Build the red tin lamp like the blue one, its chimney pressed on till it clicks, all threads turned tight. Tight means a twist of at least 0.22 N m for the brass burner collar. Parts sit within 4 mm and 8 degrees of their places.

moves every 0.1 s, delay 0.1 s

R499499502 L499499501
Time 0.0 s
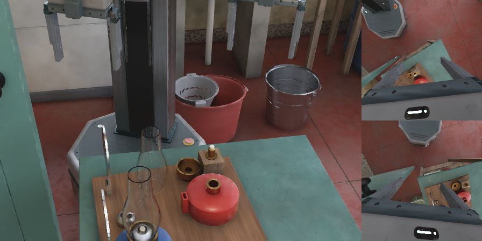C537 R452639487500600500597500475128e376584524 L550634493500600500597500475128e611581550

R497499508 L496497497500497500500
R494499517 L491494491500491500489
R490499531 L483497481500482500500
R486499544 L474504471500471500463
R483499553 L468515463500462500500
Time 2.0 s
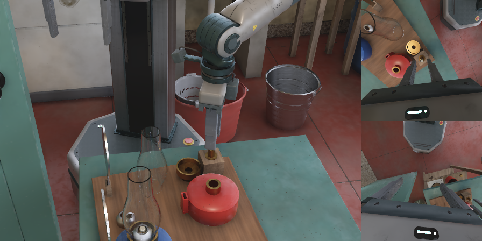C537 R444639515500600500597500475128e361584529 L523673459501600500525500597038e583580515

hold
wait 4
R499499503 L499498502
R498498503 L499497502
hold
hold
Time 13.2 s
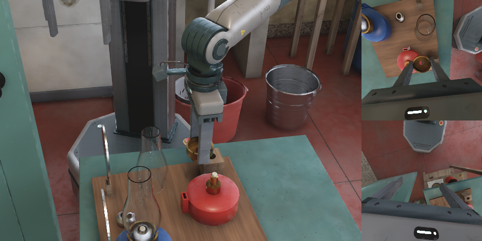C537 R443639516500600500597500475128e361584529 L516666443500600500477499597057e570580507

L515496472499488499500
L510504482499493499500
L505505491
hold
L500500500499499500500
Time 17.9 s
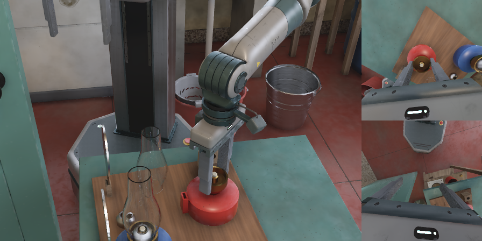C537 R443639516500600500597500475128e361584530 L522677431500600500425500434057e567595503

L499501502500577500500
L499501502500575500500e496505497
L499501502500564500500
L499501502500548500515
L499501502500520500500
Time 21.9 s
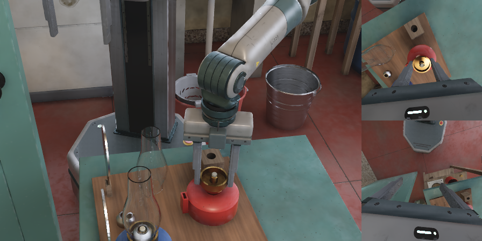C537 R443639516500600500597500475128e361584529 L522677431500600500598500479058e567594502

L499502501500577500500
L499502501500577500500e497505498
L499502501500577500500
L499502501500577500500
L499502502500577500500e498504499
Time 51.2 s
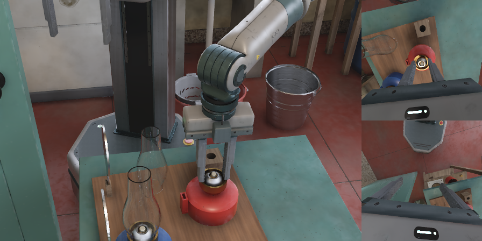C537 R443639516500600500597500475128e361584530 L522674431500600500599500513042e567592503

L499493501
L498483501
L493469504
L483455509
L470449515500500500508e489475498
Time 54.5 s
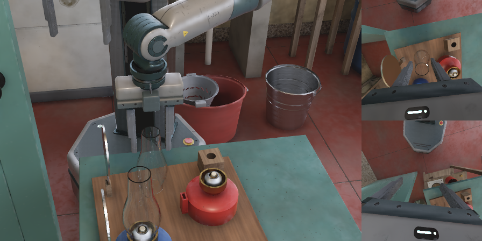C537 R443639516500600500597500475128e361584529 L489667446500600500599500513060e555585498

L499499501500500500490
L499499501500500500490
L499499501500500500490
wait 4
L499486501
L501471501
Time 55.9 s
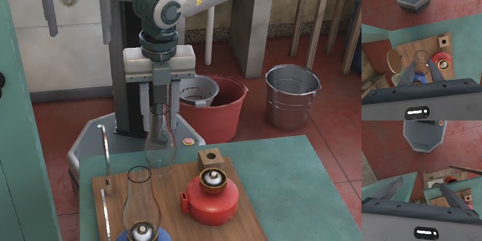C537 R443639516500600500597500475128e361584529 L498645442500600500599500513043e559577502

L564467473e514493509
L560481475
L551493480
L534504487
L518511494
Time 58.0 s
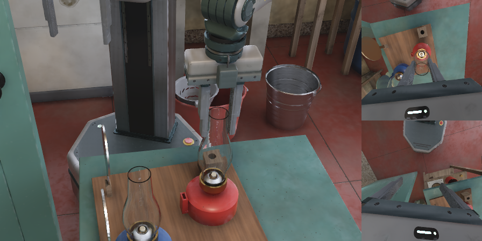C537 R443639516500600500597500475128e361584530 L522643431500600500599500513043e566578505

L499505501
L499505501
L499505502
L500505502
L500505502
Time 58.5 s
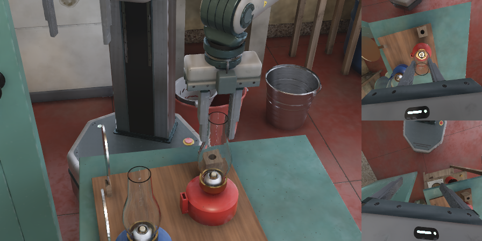C537 R443639516500600500597500475128e361584530 L522646431500600500599500513043e566580504

L500504501
L499502501
hold
L499498502
hold
hold
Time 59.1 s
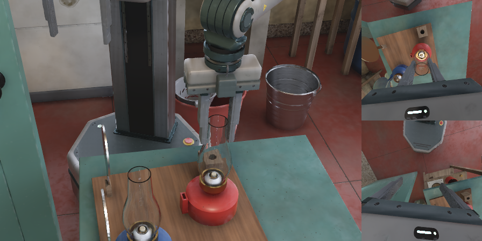C537 R443639516500600500597500475128e361584530 L522647431500600500599500513043e566580504

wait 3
L499501501
L499504501
L499507501
L499509501
L500512501
L500515501
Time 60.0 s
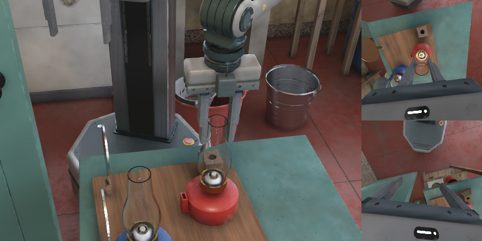C537 R443639516500600500597500475128e361584529 L522647431500600500599500513043e566581504

hold
hold
hold
L500510501
L500507501
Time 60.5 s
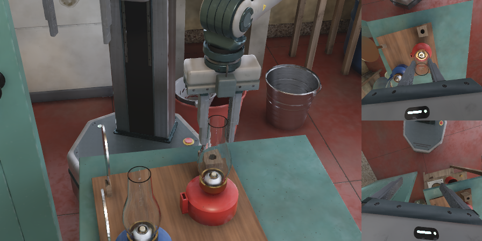C537 R443639516500600500597500475128e361584529 L522648431500600499599500514043e566581504

L500503501
L500500502
L499499502
hold
hold
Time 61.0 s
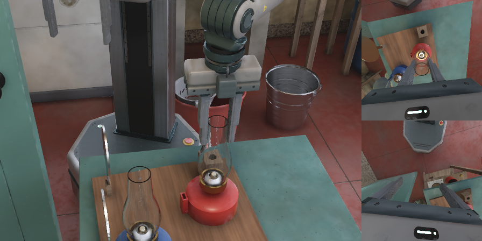C537 R443639515500600500597500475128e361584530 L522648431500600500599500513043e566581504

hold
hold
L499498501
L499497501
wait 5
L499497502500500500519
hold
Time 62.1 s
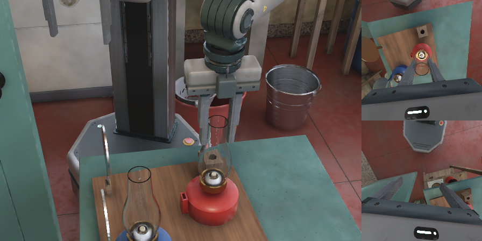C537 R443639515500600500597500475128e361584530 L522648431500600500599500513043e566581504

hold
hold
L500493501
L500481501
L499466501
L499454502e490478501
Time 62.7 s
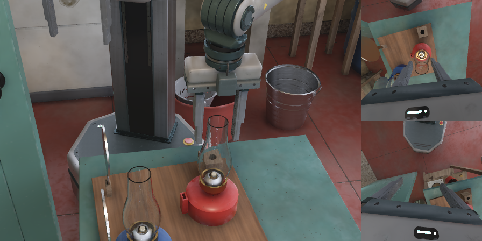C537 R443639515500600500597500475128e361584530 L522645431500600500599500513062e566580504

L496452503e488477500
L491457504
L477469506500499499500
L457481508500498499500
L439493510500497500486
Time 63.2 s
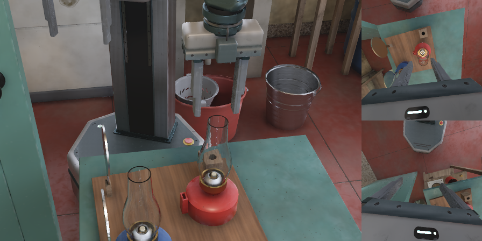C537 R443639516500600500597500475128e361584530 L520629432500600500599500514062e563572505

L428501512500497500500e462496486
L424508514500496500485e458498485
L423513514e455500485
L424518514500496500495e454506485
L426524514e453509485
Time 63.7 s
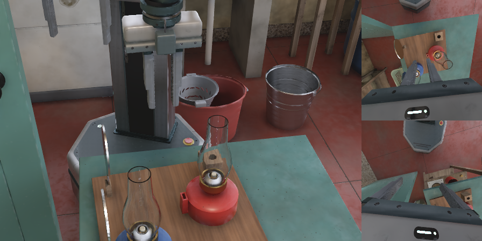C537 R443639516500600500597500475128e361584529 L490630436501600500598499518028e545570499

L433528512500497501500e455512486
L444532510500497501500
L459530508
L475527506
L487519504
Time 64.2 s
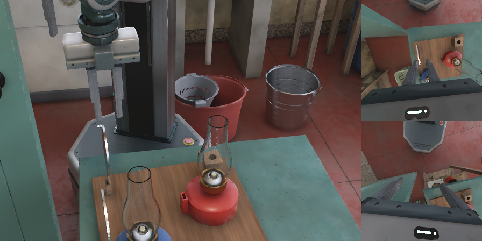C537 R443639516500600500597500475128e361584529 L466642440500600500597500522028e532575495

L495511502
L498504501499500500500
hold
hold
hold
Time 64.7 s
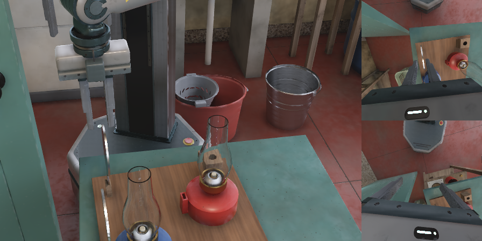C537 R443639516500600500597500475128e361584529 L464646441500600500597500523028e531577494

hold
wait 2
L500506501
L501514501
L501522501
L501526501
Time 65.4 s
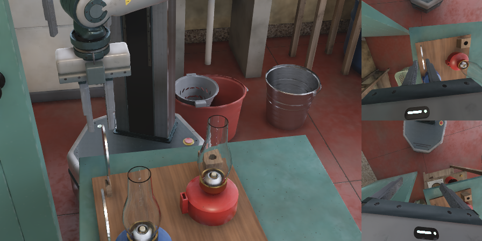C537 R443639516500600500597500475128e361584529 L464649440500600500597500522028e531577494

L500525501
L500521501
L500513501
Le496502499
hold
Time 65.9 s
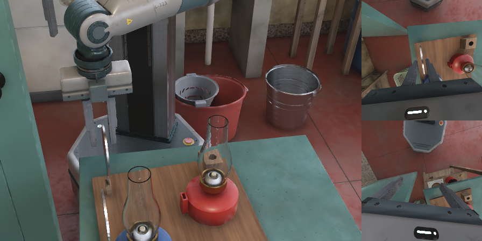C537 R443639516500600500597500475128e361584529 L465658440500600500597500522028e532583493

hold
hold
L500499501500500500472
hold
hold
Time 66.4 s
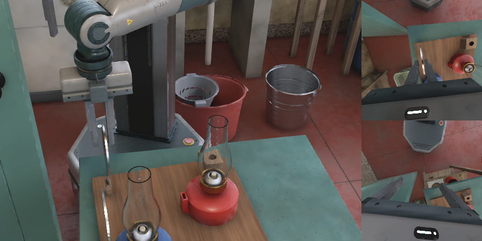C537 R443639516500600500597500475128e361584529 L465658440500600500597500523006e532582493

L499499502
hold
hold
L500489502
L500478501
L500465501
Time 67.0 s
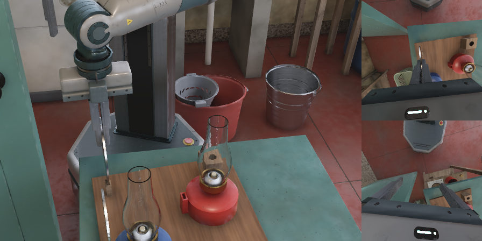C537 R443639516500600500597500475128e361584529 L465657440500600500597500522003e532582493

L502458501
L513456498
L527458493
L547467487e521487507
L562476482
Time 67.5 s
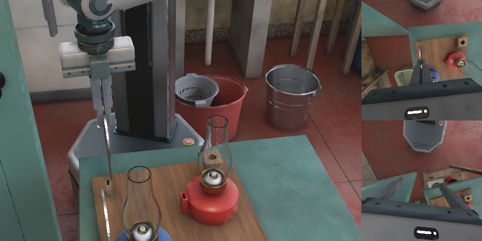C537 R443639516500600500597500475128e361584529 L469641439500600500597500522003e536574495

L572487479500499500500
L574495479
L569503481e528509505
L558508484e522509504
L542511489
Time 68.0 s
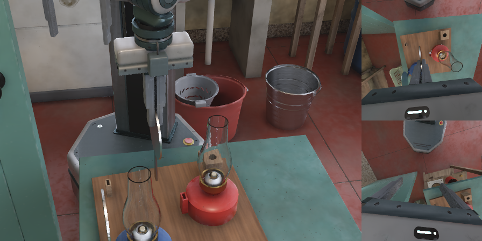C537 R444639516500600500597500475128e361584530 L497638430499600500597501523003e550575499

L527512493
L513509497
hold
hold
L500499502
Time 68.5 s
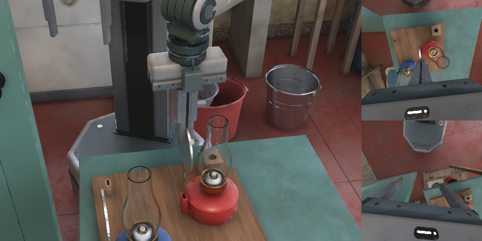C537 R443639515500600500597500475128e361584530 L506642427500600500597500523003e553578499

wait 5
L499499502
L499500502
L499502502
L499504501
L499505501
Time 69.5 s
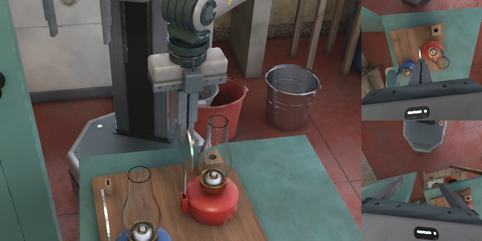C537 R443639516500600500597500475128e361584529 L507643427500600500597500523003e553578499

L499506501
L499506502
L500506502
L500505502
L499505501
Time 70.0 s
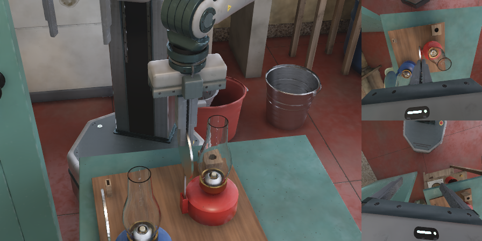C537 R443639516500600500597500475128e361584529 L507646427500600500597500523003e554579499

L499505501
L499506501
L499506502
L499506502
L499506502
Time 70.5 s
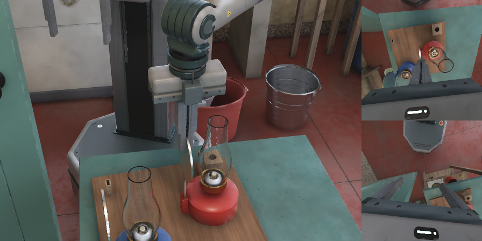C537 R443639516500600500597500475128e361584529 L506649427500600500597500523003e554581499

L499506502
L500506502
L500505502
L500505501
L499506501
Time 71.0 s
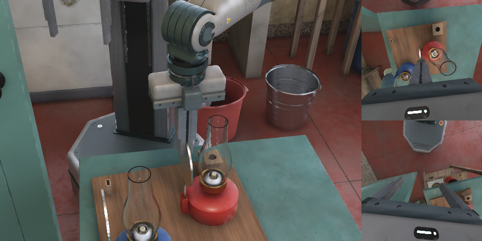C537 R443639516500600500597500475128e361584529 L507652427500600500597500523003e554583499

L499506501
L499506502
L499505502
hold
hold
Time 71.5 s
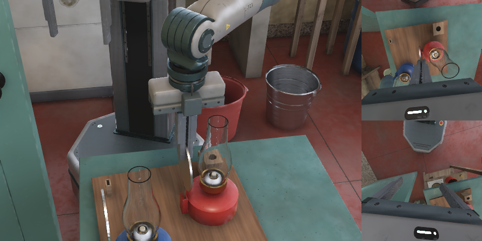C537 R443639516500600500597500475128e361584529 L506655427500600500597500523003e554584498

L500498501
hold
hold
L499498502
hold
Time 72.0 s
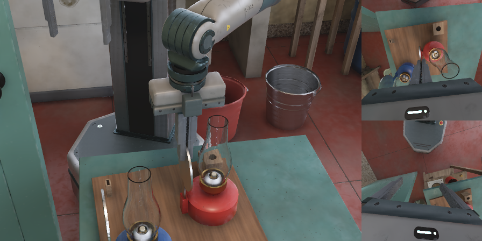C537 R443639515500600500597500475128e361584529 L507655427500600500597500523003e554584498

hold
L500499501500499500521
hold
hold
hold
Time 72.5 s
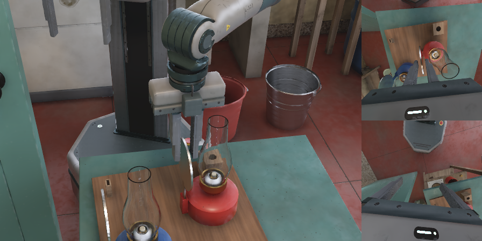C537 R443639516500600500597500475128e361584529 L507655427500600500597500524024e554584498

L499492502
L499482502
L498467505
L498452510
L497443521
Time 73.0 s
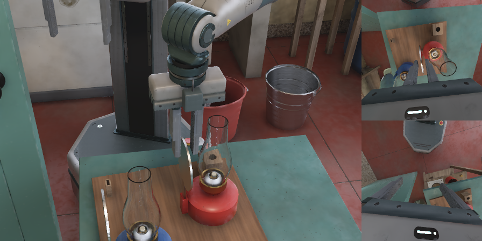C537 R443639515500600500597500475128e361584529 L507651427500600500597500524024e554583499

L497441534e514471513
L500446546500500500540e523471518
L505452555e531475522
L514460559501500500540e538482526
L522467560501500500537e542488528
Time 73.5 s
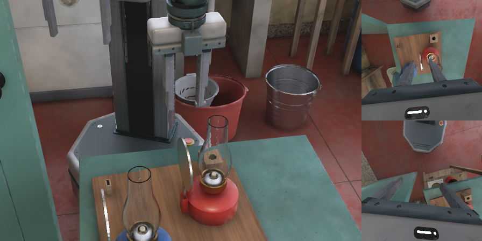C537 R443639516500600500597500475128e361584529 L506629440500600499597500524063e562571505

L529477555e542496528
L532486547e540501527
L529495536
L521503525
L513505515
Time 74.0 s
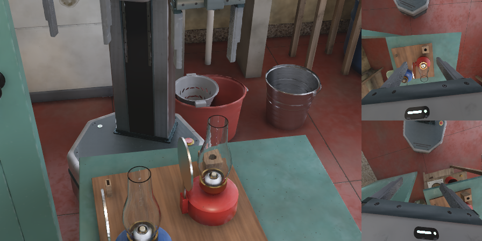C537 R444639516500600500597500475128e361584530 L518620461500600499597500524100e582570518

hold
L502502504
hold
hold
hold
